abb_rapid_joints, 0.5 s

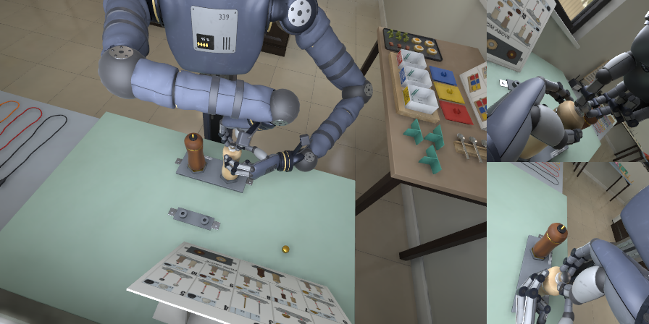R joints 91 -9 -96 77 114 -115 -141, 379 63 188, 0 0 -100, -62 -79 0, 16, tips 15 30 124, 24 60 125, 7 61 126, -10 40 66, -21 39 59. L joints 22 53 -53 104 154 -42 -19, 382 67 150, -50 -87 0, -87 50 0, 47, tips 16 -15 125, 24 -76 125, 7 -77 125, -10 -43 56, -22 -42 51. Torso joints 769. Base. Camera 788 42 711, -55 8 -83, 1 100 9
T_ROB_R: MoveAbsJ [90.7,-9.0,-95.5,77.5,114.1,-114.5,-141.5], vmax, fine, tool0;
T_ROB_R: g_MoveTo 15.6;
T_ROB_R: Set_thumb [14.9,30.1,124.2];
T_ROB_R: Set_index [23.6,60.5,125.1];
T_ROB_R: Set_middle [6.5,61.1,125.6];
T_ROB_R: Set_ring [-9.8,40.0,65.8];
T_ROB_R: Set_little [-21.5,38.9,59.4];
T_ROB_L: MoveAbsJ [21.6,53.1,-52.9,104.3,153.9,-41.9,-19.2], vmax, fine, tool0;
T_ROB_L: g_MoveTo 46.6;
T_ROB_L: Set_thumb [15.7,-15.0,124.5];
T_ROB_L: Set_index [23.9,-76.1,125.4];
T_ROB_L: Set_middle [6.7,-77.1,125.5];
T_ROB_L: Set_ring [-10.2,-43.2,55.9];
T_ROB_L: Set_little [-21.9,-41.8,50.9];
Set_torso [768.7];
Set_base [0.0,0.0,0.0];

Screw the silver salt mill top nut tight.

T_ROB_R: MoveAbsJ [88.5,5.9,-92.6,83.9,125.5,-89.0,-94.1], vmax, fine, tool0;
T_ROB_R: g_MoveTo 0.0;
T_ROB_R: Set_thumb [16.7,43.9,120.7];
T_ROB_R: Set_index [22.5,54.0,123.1];
T_ROB_R: Set_middle [5.5,55.7,122.8];
T_ROB_R: Set_ring [-9.8,40.3,60.7];
T_ROB_R: Set_little [-20.4,39.6,54.5];
T_ROB_L: MoveAbsJ [21.7,53.2,-52.9,104.4,153.9,-41.8,-19.0], vmax, fine, tool0;
T_ROB_L: g_MoveTo 31.6;
T_ROB_L: Set_thumb [17.7,-47.9,116.5];
T_ROB_L: Set_index [21.8,-59.8,122.2];
T_ROB_L: Set_middle [6.7,-61.2,121.1];
T_ROB_L: Set_ring [-10.6,-42.7,55.4];
T_ROB_L: Set_little [-21.5,-41.8,50.8];
Set_base [0.2,0.0,0.0];
